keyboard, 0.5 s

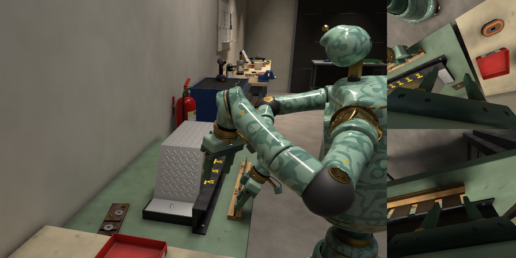R 169 609 999, -46 88 12, -25 0 -97, 55. L 63 371 764, -15 97 22, -81 1 -59, 60. Base. Camera 667, 0 31 95, 100 0 0

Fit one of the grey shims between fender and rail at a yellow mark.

R> a1 r22 w2 x18 L> d3 f21 w17 q3
